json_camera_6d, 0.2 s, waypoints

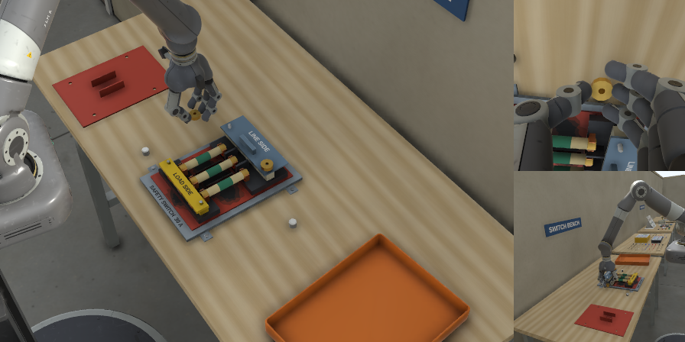R -160 -150 1943, 5 65 76, 78 -50 38, 24, tips 0 -22 176, 30 15 176, 0 26 179, -30 15 176. Base. Camera 2293, -4 -66 -75
{"arm": {"position": [-0.160, -0.150, 1.943], "rotation": [-0.623, -0.571, 0.534, 0.780, -0.500, 0.376], "gripper": 0.024, "thumb": [0.000, -0.022, 0.176], "index": [0.030, 0.015, 0.176], "middle": [0.000, 0.026, 0.179], "ring": [-0.030, 0.015, 0.176]}, "base": [0.000, 0.000, 0.000]}

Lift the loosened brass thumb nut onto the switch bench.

{"arm": {"position": [-0.160, -0.132, 1.966], "rotation": [-0.560, -0.608, 0.563, 0.827, -0.453, 0.333], "gripper": 0.009, "thumb": [0.000, -0.014, 0.173], "index": [0.030, 0.015, 0.176], "middle": [0.000, 0.014, 0.176], "ring": [-0.030, 0.015, 0.176]}, "base": [0.000, 0.000, 0.000]}
